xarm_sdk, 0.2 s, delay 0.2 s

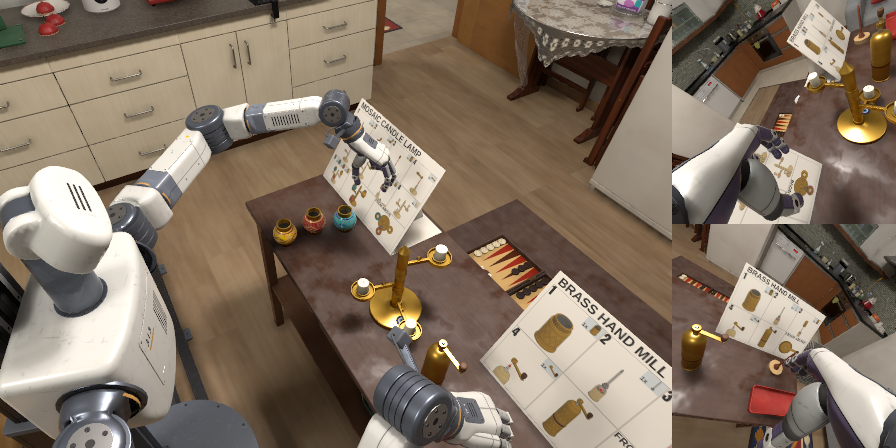R 600 -291 311, 0 0 -100, 100 0 0, 96, tips 15 -12 123, 21 106 124, 4 106 125, -13 107 122, -28 104 102. L 643 359 257, -1 -3 -100, -89 46 0, 56, tips 15 -11 124, 23 -82 126, 7 -82 125, -10 -40 66, -21 -39 59. Base. Camera 360 -503 1044, 15 68 -72, 98 -21 0
right.set_servo_cartesian([599.8, -291.0, 311.1, -180.0, 0.0, 90.0])
right.set_gripper_position(850)
right.move_thumb(15.0, -12.0, 123.1)
right.move_index(21.1, 105.7, 124.2)
right.move_middle(4.0, 106.3, 125.3)
right.move_ring(-12.5, 106.7, 121.6)
right.move_little(-28.1, 104.4, 102.2)
left.set_servo_cartesian([643.2, 359.0, 256.7, -179.9, -1.9, -117.5])
left.set_gripper_position(499)
left.move_thumb(15.0, -11.0, 124.4)
left.move_index(23.4, -82.4, 125.7)
left.move_middle(6.6, -82.1, 125.1)
left.move_ring(-9.7, -40.1, 66.0)
left.move_little(-21.1, -39.0, 59.4)
base.move(0.0, 0.0, 0.0)

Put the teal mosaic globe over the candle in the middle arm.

left.set_servo_cartesian([607.5, 431.7, 190.0, -180.3, -0.7, -117.5])
left.set_gripper_position(498)
left.move_thumb(15.1, -10.9, 124.3)
left.move_index(23.4, -82.6, 125.7)
left.move_middle(6.6, -82.2, 125.1)
left.move_ring(-9.8, -40.0, 66.2)
left.move_little(-20.9, -39.2, 58.6)
base.move(0.0, -0.1, 0.0)
